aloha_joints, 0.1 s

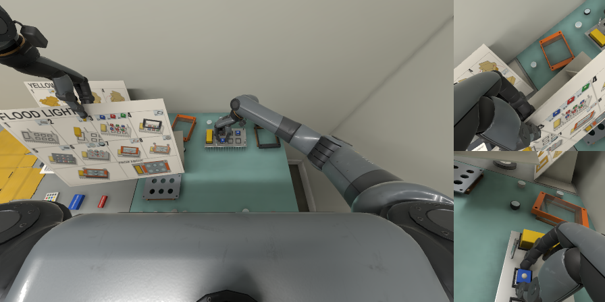R joints 45 23 -54 72 82 -63 -31, 529 21 45, -32 2 -95, 25 97 -6, 7, tips 17 29 123, 25 62 125, 6 44 66, -13 42 59. L joints 50 120 -44 128 112 -76 31, 403 385 377, -50 -2 -86, -86 -4 50, 0, tips 17 -37 123, 24 -52 125, 6 -50 125, -14 -42 56. Torso joints 754. Base. Head 0 62. Camera 115 1 689, 47 0 -88, 0 -100 0
[0.867, 2.087, -0.767, 2.234, 1.952, -1.328, 0.543, 0.00, 0.017, -0.037, 0.123, 0.024, -0.052, 0.125, 0.006, -0.050, 0.125, -0.014, -0.042, 0.056, 0.777, 0.404, -0.940, 1.256, 1.436, -1.102, -0.536, 0.08, 0.017, 0.029, 0.123, 0.025, 0.062, 0.125, 0.006, 0.044, 0.066, -0.013, 0.042, 0.059, 0.754, 0.000, 0.000, 0.000, -0.001, 1.080]

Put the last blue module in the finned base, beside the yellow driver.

[0.868, 2.085, -0.765, 2.232, 1.953, -1.334, 0.544, 0.00, 0.020, -0.063, 0.111, 0.023, -0.040, 0.119, 0.006, -0.040, 0.119, -0.013, -0.043, 0.056, 0.776, 0.405, -0.940, 1.257, 1.436, -1.102, -0.537, 0.10, 0.017, 0.027, 0.123, 0.025, 0.063, 0.125, 0.006, 0.044, 0.067, -0.013, 0.042, 0.059, 0.754, 0.000, 0.000, 0.000, -0.002, 1.079]
